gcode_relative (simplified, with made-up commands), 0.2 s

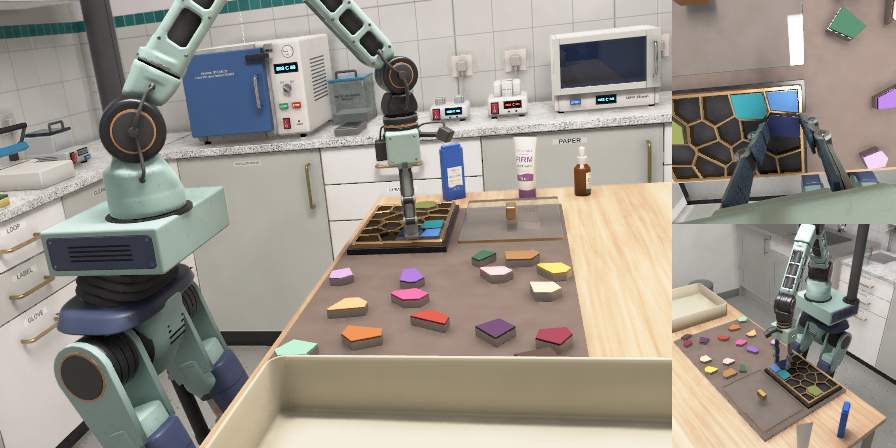R 443 224 61, 0 0 -100, 19 -98 0, 52. Base. Camera 683 -1064 447, -28 92 -27, 96 25 -12

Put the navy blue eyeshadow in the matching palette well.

G91 G1 X-0.2 Y-0.2 Z-2.1 A0.0 B0.0 C0.0 S62.7
